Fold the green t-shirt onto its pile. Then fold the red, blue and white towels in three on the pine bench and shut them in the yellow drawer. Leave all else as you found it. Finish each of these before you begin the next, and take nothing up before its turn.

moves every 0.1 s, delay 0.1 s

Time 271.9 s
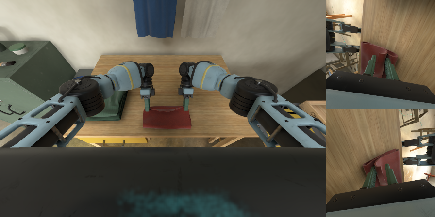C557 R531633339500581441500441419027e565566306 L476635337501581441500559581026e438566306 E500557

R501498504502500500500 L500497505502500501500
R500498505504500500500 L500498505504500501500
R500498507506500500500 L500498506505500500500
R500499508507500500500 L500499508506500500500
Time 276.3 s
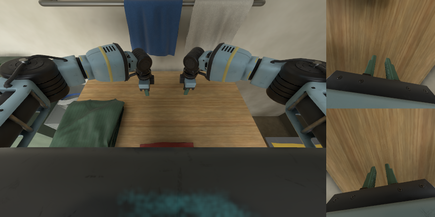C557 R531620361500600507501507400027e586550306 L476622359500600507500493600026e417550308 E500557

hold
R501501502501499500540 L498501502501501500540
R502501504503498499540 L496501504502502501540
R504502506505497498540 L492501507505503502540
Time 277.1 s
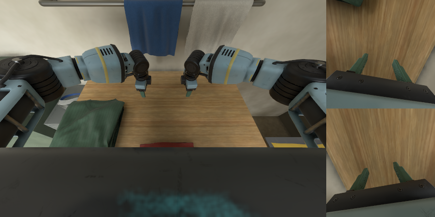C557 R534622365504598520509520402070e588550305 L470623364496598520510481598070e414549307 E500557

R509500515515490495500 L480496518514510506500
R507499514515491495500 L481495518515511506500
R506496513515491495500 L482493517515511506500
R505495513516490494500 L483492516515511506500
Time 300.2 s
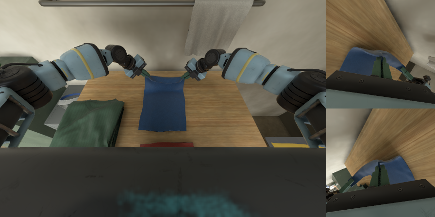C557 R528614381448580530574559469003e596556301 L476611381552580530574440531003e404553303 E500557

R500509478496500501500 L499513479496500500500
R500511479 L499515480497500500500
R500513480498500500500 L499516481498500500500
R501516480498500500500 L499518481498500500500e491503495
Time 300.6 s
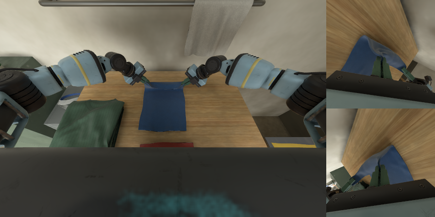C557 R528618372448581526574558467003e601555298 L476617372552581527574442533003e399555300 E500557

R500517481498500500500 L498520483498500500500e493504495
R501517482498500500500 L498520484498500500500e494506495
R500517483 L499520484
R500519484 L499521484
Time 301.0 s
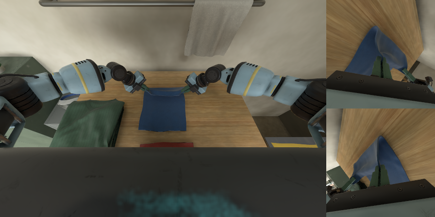C557 R528625364448582524574558465003e605558296 L475625365552582525574443534003e396557298 E500557

R500518485 L499520486
R500517486 L499520487
R499516488 L499518489
R500513491 L499515492
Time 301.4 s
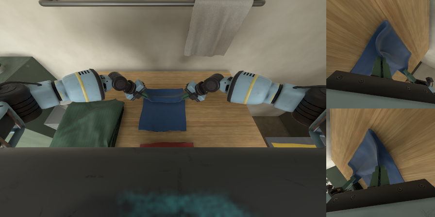C557 R528633358448582524574557465003e607561293 L475634359552582525574442534003e394561296 E500557

R500509494 L499510494
R500505497 L499506496
R500503499
L500501500
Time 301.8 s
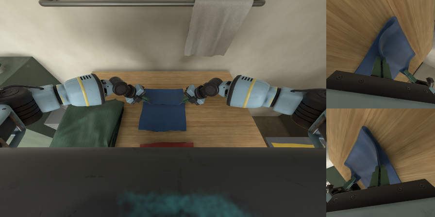C557 R528636355448582524574558465003e608563293 L475638357552582525574442534003e393563295 E500557

hold
hold
R500499499 L500500499
R500499497 L500500497
R500500494e503496500 L499500495
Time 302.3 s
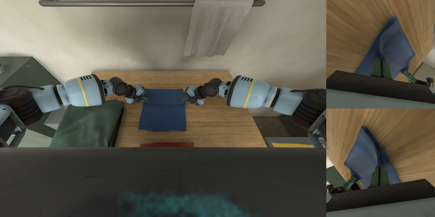C557 R528636355448582524574557465003e608563292 L475638356552582524574443534003e393563295 E500557

R500500493500500500527e503496499 L499500493500500500527e496496499
R500500493e503497498 L500500493
R500499495 L500499495
R500499497 L500500497
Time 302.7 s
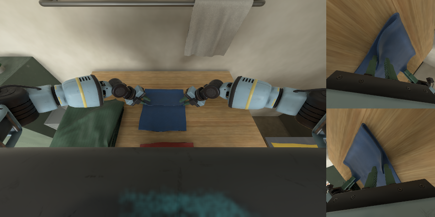C557 R528636353448582524574557465028e609562292 L475638354552582525574442534029e391562294 E500557

R500498499 L500498499
R501496500 L499496500
R501496500 L499495500
R502496500 L498496500
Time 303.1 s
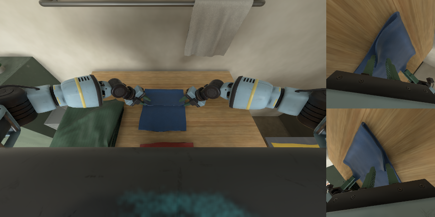C557 R528635352448582524574557465030e610561292 L474637353552582524574442534030e391562294 E500557

R502497500 L497497500
R504496500 L495496500
R506494499 L494493500
R509491498 L492490499
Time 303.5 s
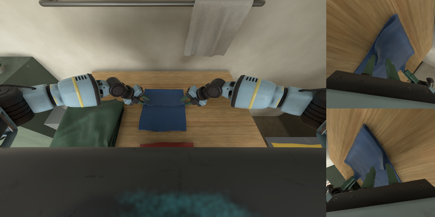C557 R530633352448582524574557465030e611560291 L473635353552582525574442534030e389561293 E500557

R511489498 L489489498
R512488497 L488488498
R511488496500500500526 L489489497500500500526
R509490497 L492491497
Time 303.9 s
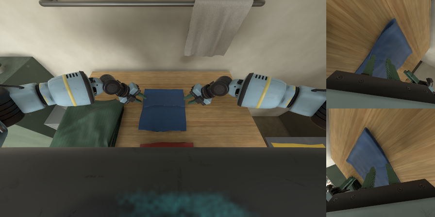C557 R534629351448582524574557465030e615558288 L468630353552582525574442534030e385558291 E500557

R505494496499502500500 L494494496499498500500
R502497494496508498500 L497497494496492502500
R499499491494514496500 L500500491494487504500
R496499488493517496500 L502500488493485505500
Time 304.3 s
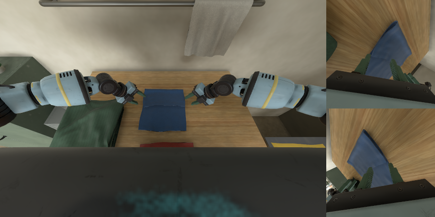C557 R536626348452584525572555457051e617556287 L466628350548584526572445542056e383556290 E500557

R495499485492517496500 L502500484492484505500
R494499482492517495500e495494506 L503500481492484505500e504493505
R492500480493517495500e493495507 L504501479493483505500
R492500478493518495500 L504501478493483505500
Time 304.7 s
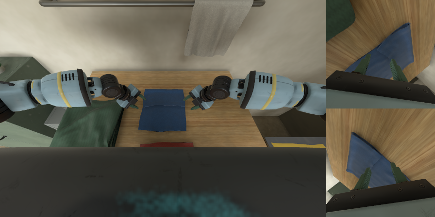C557 R534626341464589527562544435056e616554288 L467628343536589526563456563056e384554291 E500557

R492500477492518495500 L504500477492484505500
R491500476492517496500 L504500476493484505500
R492500476492517496500 L504500477493484505500
R493500478492517495500 L503500478493484505500
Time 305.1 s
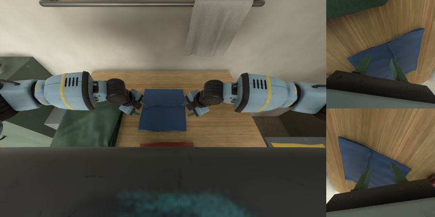C557 R530626332477594524545532417056e612554291 L469628333524594524548467581056e386553293 E500557

R493500480493517495500 L503500479492484505500
R493500481493516496500 L503501480493485505500
R495501483493515496500e487500509 L503502482494486505500
R496503484494514496500 L503504484494488504500
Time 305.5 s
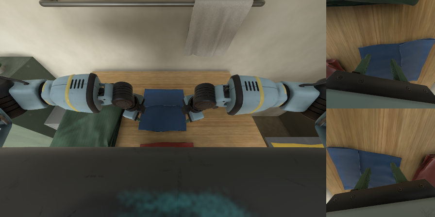C557 R527626323489598518524520405056e607555295 L470628325512598518530479593056e391554296 E500557

R496506485495512497500 L502506485494489503500
R496509486495511497500 L502509486495490503500
R497511487495510497500 L502511487496490504500
R498511489496509497500 L502511489496491503500
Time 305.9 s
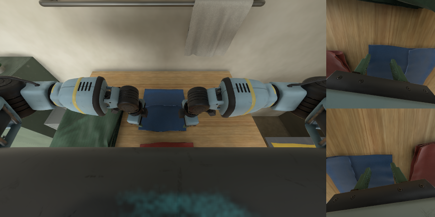C557 R526629317496599512507512401056e602557298 L471631318505599512514488598056e394556298 E500557

R498510491497508498500 L501509491496492502500
R499507494498506499500 L501506494497495502500
R499504496498504499500 L501504496499497501500
L500503498
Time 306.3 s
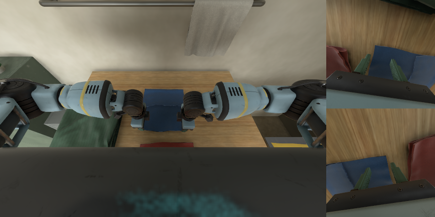C557 R525633313500600508497508400056e599560299 L472634315500600507505493600056e398559299 E500557

hold
R500500500
hold
R500501500
R500505500 L500504500
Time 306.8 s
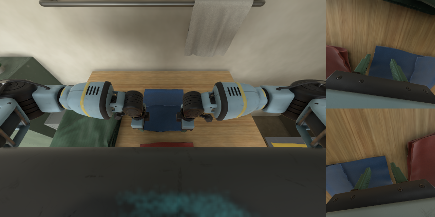C557 R525633313501600507496507400056e599560299 L472635315501600507504493600056e398560299 E500557

R500509500 L499508500499500501500
R500512500 L498511500e502502501
R499514500 L498512501
R499514500 L499512501
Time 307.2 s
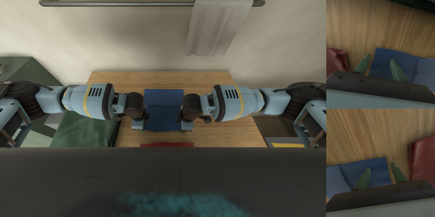C557 R525637313501600507496507400056e598562298 L471638314500600506504494600056e398561299 E500557

R500510500 L499510500
R500505500500500501500
R500502500 L500502500
hold
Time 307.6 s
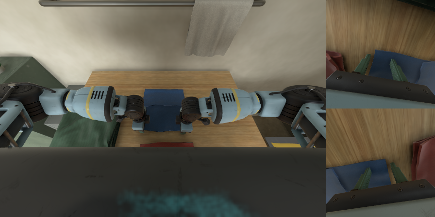C557 R525640313500600507496507400056e598564298 L471642315500600507504493600056e399562298 E500557

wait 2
R500501500 L500501500
R500502500 L500502500
R500503500 L500503500
R500503500 L500503500
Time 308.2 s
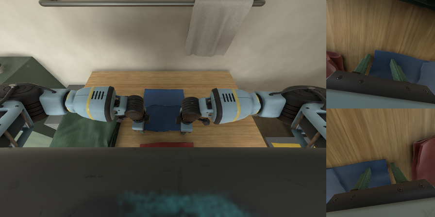C557 R525641313500600507496507400056e598565298 L471642315500600507504493600056e399563298 E500557

R500503500 L500503500
R500503501500500500493 L500504500500499500493
hold
R500503503 L500503503
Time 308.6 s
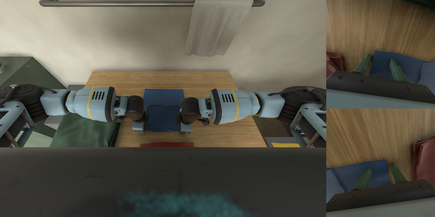C557 R525642313500600506496506400050e597565298 L471643314500600506504494600050e399563299 E500557

R500503503501500500500
R500502503501500500492 L500502503501500500490
L500502503501500500490
hold
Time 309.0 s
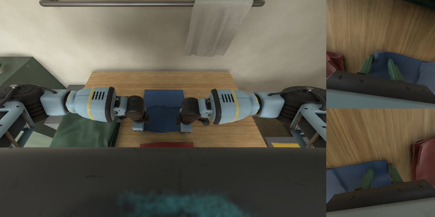C557 R525642313500600506496506400042e597565298 L471643315500600506504494600040e399563299 E500557

R500500501500500500500 L500500501
hold
hold
L500501500500500500503
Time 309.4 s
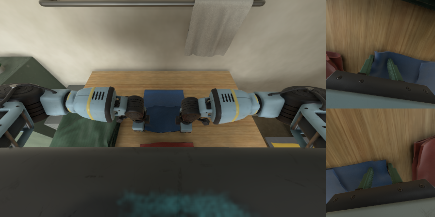C557 R525641313500600506496506400042e597565298 L471643315500600507504493600040e399563298 E500557

hold
L500501500500500500497
R500501500
R500502500 L500502500
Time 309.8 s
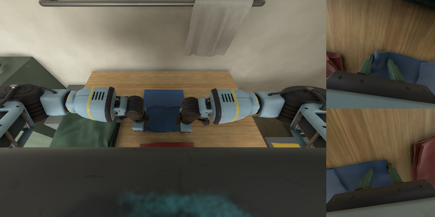C557 R525641313500600506496506400042e597565298 L471643315500600507504493600040e399563298 E500557

hold
R500502500 L500503500
R500503500
L500503500499500500503
R500503500500500500490 L500503500499500500493
R500503500500500500490 L500503499500500500490
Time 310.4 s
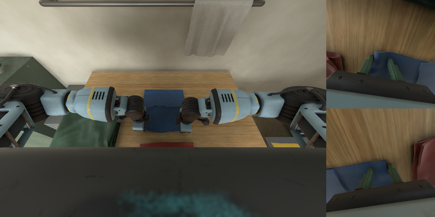C557 R525642313500600506496506400041e597565298 L471643315500600506504494600042e399563298 E500557

hold
R500502499499500500503
R500502499499500500494 L500503499499500500493
R500503500500500500490
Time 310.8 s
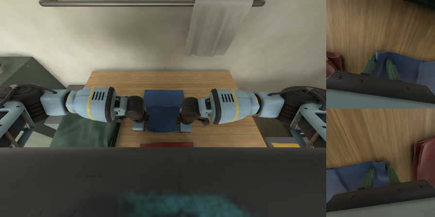C557 R525642313500600506496506400034e597565298 L471643315500600507504493600026e399563298 E500557

hold
R500502499499500500504
hold
hold
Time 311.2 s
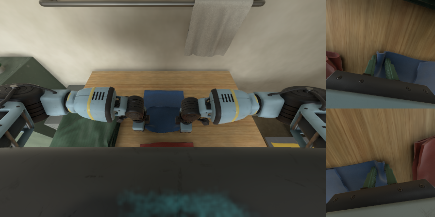C557 R525642313500600506496506400028e597565298 L471643315500600507504493600026e399563298 E500557

R500503500500500500490 L499503499499500500493
R500503500500500500490
R500503499499500500490
R500503499499500500503
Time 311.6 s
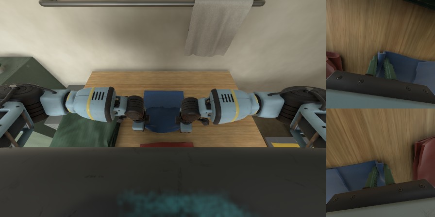C557 R525641313500600507496507400018e597565298 L471643315500600507504493600019e399563298 E500557

L500503499499500500494
hold
R501502500500500500490 L500504499499500500493
R501502500500500500490 L500503499499500500493
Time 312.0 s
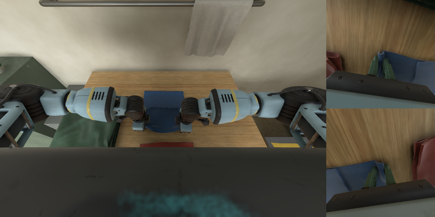C557 R525641313500600507496507400022e597565298 L471643315500600507504493600010e399563298 E500557

R501503500499500500491 L499503498499500501495
R500503499499500500494 L499504498499500501495
hold
L500503499
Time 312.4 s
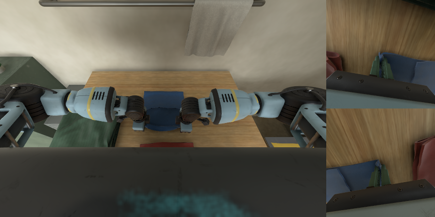C557 R525641313500600507496507400006e597565298 L471643315499600507504493600008e399563298 E500557

hold
hold
R500503499499500500490
hold
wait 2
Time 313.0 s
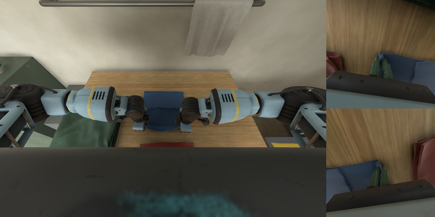C557 R525641313500600507496507400005e597565298 L471643315499600507504493600008e399563298 E500557

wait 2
R500501499 L499501498
R500498498 L499498497499500499500
R500492496 L500493496
R500486494500499499500 L500487495500501499500
R500482491 L499482491
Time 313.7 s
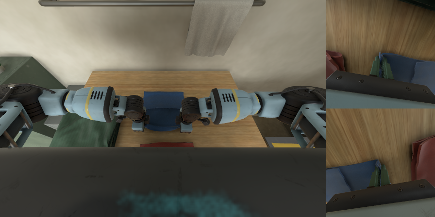C557 R525640312500600506496506400005e598565298 L471641314500600506504494600008e398563298 E500557

R500481489500500500500 L499481488500500500500
R500481487 L500481486
R501481484 L500481484
R501483483 L500483482
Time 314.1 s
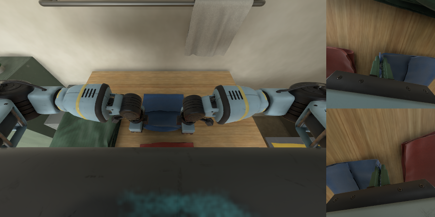C557 R525632308500600507497507400005e599561298 L471633309501600507504493600008e396559298 E500557

R500484483 L500485482
R500486482 L500486481
R500488481 L500487481
R501489481e500494502 L500489480
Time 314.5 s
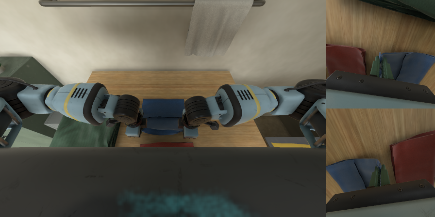C557 R525625300500600507497507400005e601559298 L471626302501600507504493600008e394557297 E500557

R501490481 L500491479e501495502
R500492481 L500492480
R500493482 L500493482
R500496486 L500496486
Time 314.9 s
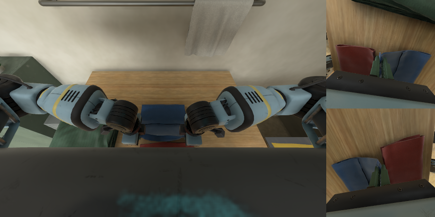C557 R525620292500600507497507400005e600557299 L471621293501600507504493600008e394555298 E500557

R500498492 L500498491
R500499496 L500499496
hold
hold
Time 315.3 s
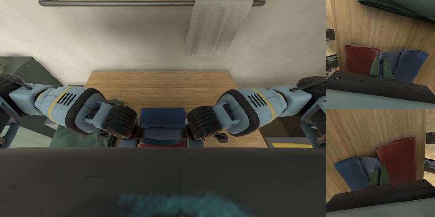C557 R525619288500600507497507400005e600557299 L471620289501600506504494600008e395555298 E500557

hold
R500501501
R500501503499500500500 L500500503499500501500
R500500506498500500500 L500500506498500501500
R501500512496500500500 L501500511496500500500
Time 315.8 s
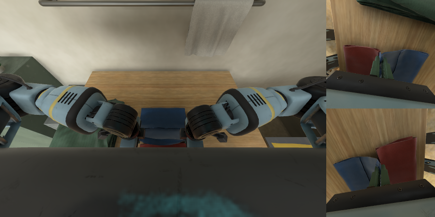C557 R525619289500600506497506400005e600557299 L471620290500600505504495600008e395555298 E500557

R501500517493500500500 L500501516494500500500
R501500522491501500500 L500501521491500500500
R500500525490501501500 L501500525490500500500
R500501526490500501500 L501500526490500501500
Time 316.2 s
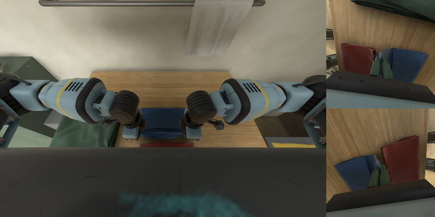C557 R525619297500600495496495400005e601556298 L471620297500600495504505600007e394554298 E500557

R501501526490500501500 L501501525490500501500
R501501525490500500500 L501501525490500500500
R500501525490500500500 L501502524490500500500
R500504524489500500500 L501504524490500501500e515500507
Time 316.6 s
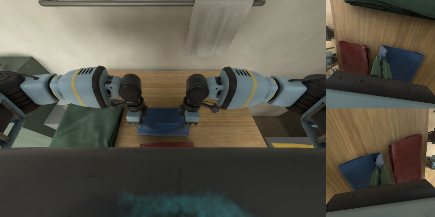C557 R526619308499598480496480402005e600556299 L471621308499598479504521598005e397554300 E500557

R501507524489500500500 L501506523489500501490
R501510523489501500500 L501509523489499500500
R500512522489500500500 L501512523489499500500
R500513522489500500500 L501512522490500501500
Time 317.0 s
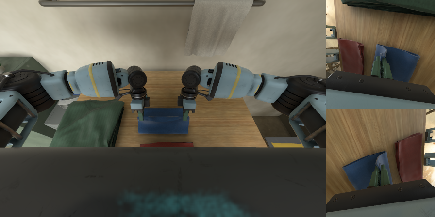C557 R526622318498593463496463407005e594559301 L472624318499593463503537593004e404556302 E500557

R500514521489500500500e475507507 L500513521490500501500
R501515520490500500500 L500515520490500500500
R500516518491500500500 L500516519491500500500
R500516515492500500500 L501516515492500501500
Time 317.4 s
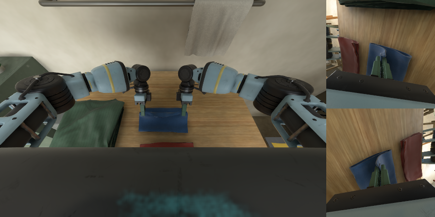C557 R526628327498586449497449414005e583562304 L472630326498586449503551586004e415561305 E500557

R501514512494500500500 L500514512494500501500
R501510508496500500500 L500510508496500500500
R500507504498500500500 L500506505498500500500
R500503502 L500503502
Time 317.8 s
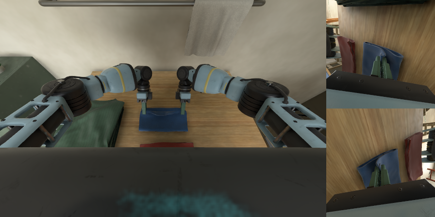C557 R526634331497581442497442419005e573566305 L472635331498581442503558581004e426565306 E500557

hold
R500500500499500500500 L500500500499500500500
hold
hold
